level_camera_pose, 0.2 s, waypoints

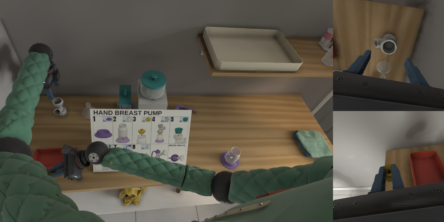R -339 915 392, -85 49 -22, -26 -2 96, 15. L -431 849 772, 0 100 0, -1 0 100, 79. Base. Camera 1014, 10 77 63, 99 -12 0
R415729348415549478474498596015 L392712443500600500499500600079 B500500500

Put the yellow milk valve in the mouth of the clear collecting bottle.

R439719348403520489488500599012 B500500499
